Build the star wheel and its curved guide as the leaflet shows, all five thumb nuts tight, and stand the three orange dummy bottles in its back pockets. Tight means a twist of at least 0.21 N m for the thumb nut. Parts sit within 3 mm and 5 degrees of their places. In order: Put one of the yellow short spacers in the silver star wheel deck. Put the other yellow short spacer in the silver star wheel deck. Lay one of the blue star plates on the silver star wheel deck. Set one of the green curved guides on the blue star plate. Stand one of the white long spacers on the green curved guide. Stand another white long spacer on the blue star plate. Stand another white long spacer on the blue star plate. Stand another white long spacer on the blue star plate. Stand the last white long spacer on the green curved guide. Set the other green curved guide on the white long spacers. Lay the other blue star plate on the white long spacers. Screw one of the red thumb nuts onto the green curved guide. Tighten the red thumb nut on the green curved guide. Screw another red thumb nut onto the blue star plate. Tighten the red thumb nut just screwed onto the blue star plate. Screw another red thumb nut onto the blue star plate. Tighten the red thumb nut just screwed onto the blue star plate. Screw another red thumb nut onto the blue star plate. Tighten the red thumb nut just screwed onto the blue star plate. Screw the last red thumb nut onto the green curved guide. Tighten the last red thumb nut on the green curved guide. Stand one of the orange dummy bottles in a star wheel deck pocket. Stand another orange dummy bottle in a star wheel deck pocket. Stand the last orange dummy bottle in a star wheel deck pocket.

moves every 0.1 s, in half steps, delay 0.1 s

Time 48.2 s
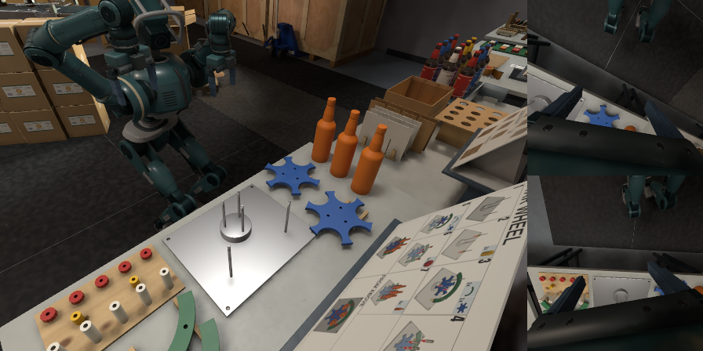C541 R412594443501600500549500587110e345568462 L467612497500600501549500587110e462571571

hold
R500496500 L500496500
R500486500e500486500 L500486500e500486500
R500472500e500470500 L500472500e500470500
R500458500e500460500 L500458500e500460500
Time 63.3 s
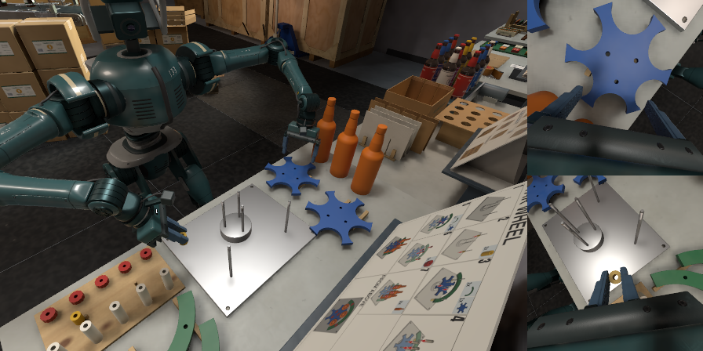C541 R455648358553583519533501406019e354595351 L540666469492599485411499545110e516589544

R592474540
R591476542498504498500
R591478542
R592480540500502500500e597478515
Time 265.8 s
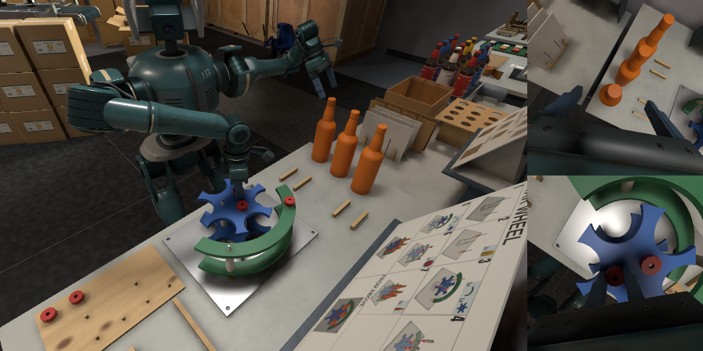C541 R487646398501600500504500400029e419568375 L565609495545585473449500414110e532610567

R500504500500612500500e508474517
R500504500500614500500
R500504500500614500500
R500504500502612500500
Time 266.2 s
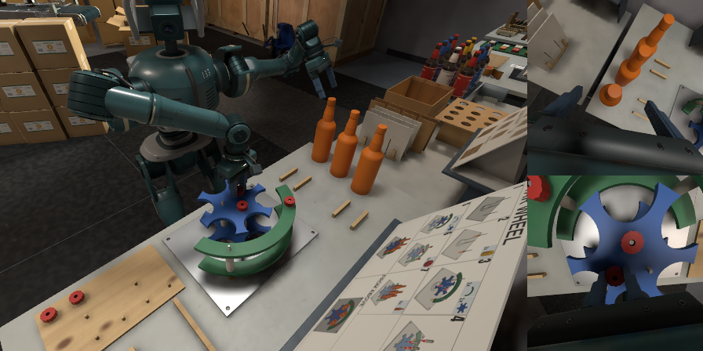C541 R487646398501600499429500429029e421563378 L565609495545585473449500414110e532610567

R500504500500612500500e509470525
R500504500500612500500
R500504500500612500500
R500504500500612500500
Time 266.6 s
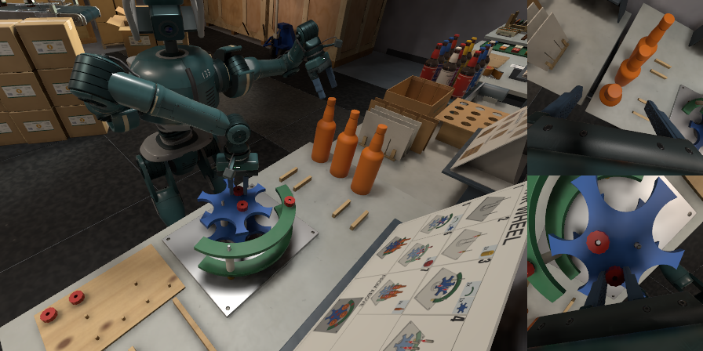C541 R487646398501600500400501494029e422557383 L565609495545585473449500414110e532611567

R500504500500612500500
R498504500500604500500
R498504500500566500500
R498504500500526500500
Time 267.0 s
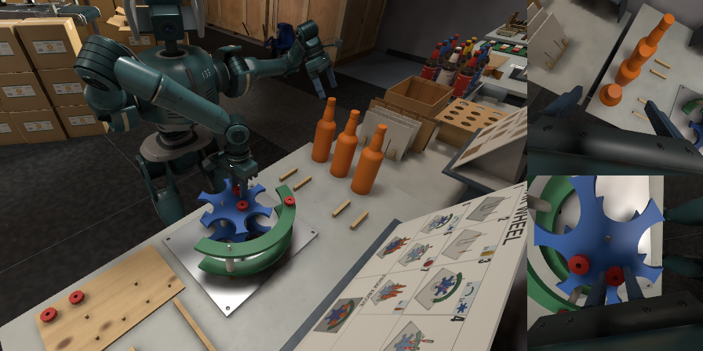C541 R487646398501600500433501575029e424551389 L565609495545585473449500414110e532610567

hold
hold
R498504500500500500510
R498504500500500500509
